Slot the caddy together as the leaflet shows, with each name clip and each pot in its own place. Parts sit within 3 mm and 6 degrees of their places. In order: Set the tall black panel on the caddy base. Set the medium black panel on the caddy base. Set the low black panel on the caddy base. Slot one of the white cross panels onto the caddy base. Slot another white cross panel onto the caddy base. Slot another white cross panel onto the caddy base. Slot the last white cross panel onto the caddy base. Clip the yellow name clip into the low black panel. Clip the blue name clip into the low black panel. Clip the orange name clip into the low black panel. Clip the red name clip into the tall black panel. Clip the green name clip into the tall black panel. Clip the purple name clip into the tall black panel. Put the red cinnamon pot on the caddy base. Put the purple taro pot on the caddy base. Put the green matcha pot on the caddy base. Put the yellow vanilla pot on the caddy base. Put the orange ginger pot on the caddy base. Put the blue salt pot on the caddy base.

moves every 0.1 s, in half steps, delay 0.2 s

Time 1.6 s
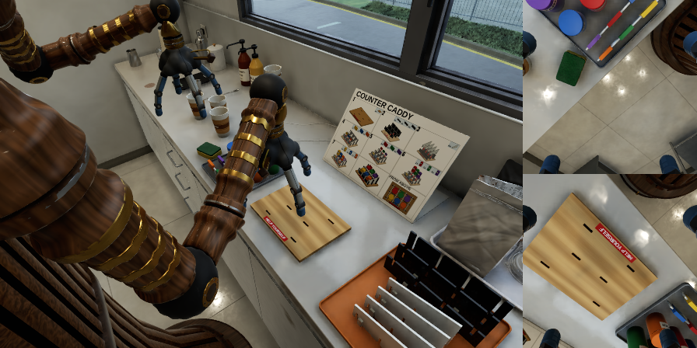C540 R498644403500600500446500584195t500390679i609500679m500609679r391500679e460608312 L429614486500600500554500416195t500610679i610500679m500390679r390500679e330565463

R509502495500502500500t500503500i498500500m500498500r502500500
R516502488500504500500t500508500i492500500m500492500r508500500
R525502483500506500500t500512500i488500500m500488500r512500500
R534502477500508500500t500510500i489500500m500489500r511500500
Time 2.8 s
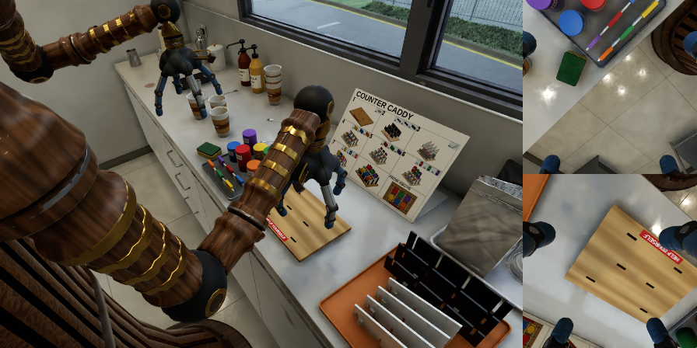C540 R523648391499600500462500593147t500413679i580500679m500580679r420500679e464608310 L430614486500600500554500416195t500610679i610500679m500390679r390500679e330565463

R564510463499514499500t500509500i488500500m500488500r512500500
R564510466500514500500t500509500i488500500m500488500r512500500
R564508466501514499500t500509500i488500500m500488500r512500500
R562508464500514497500t500511500i488500500m500488500r512500500
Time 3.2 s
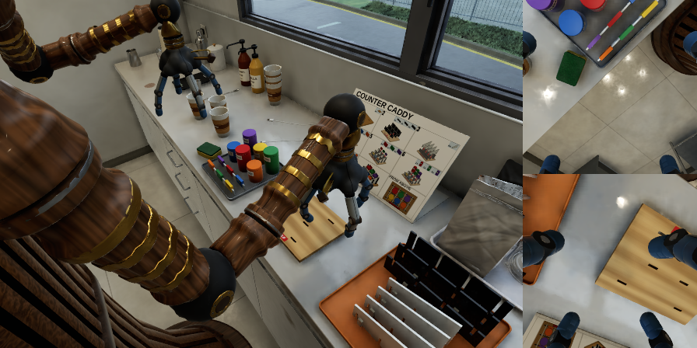C540 R537650384499600500472500596122t500424679i566500679m500566679r434500679e468607311 L430614486500600500554500416195t500610679i610500679m500390679r390500679e330565463

R562508464499514499500t500512500i487500500m500487500r513500500
R564508466500514497500t500512500i487500500m500487500r513500500
R564508463501514499500t500513500i487500500m500487500r513500500
R561510463500514500500t500513500i487500500m500487500r513500500
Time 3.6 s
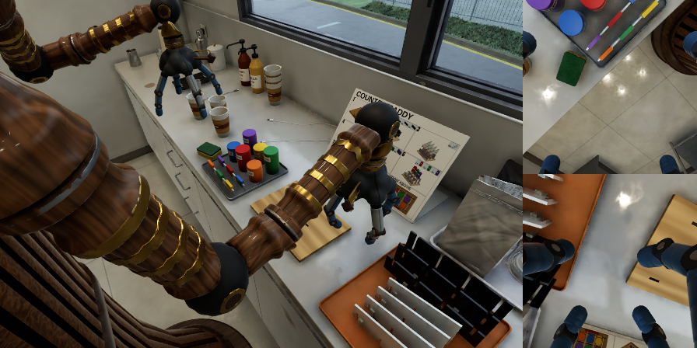C540 R552652377499600500483500599094t500438679i551500679m500551679r449500679e473606312 L430614486500600500554500416195t500610679i610500679m500390679r390500679e330565463

R564508466500514497500t500513499i487500499m500487499r513500499
R564508466500514497500t500513499i487500499m500487499r514500499
R562508464501514499500t500513500i487500500m500487500r513500500
R562508464500514500500t500512500i489500500m500489500r511500500
